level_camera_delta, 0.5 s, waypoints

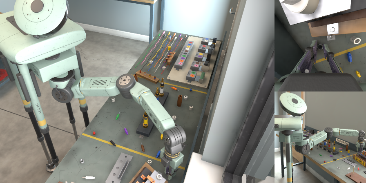R 143 983 611, 0 100 0, -67 0 74, 19. Base. Camera 1854, 0 64 77, 100 0 0

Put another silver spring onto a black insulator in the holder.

R499472502500500501493 B500500500
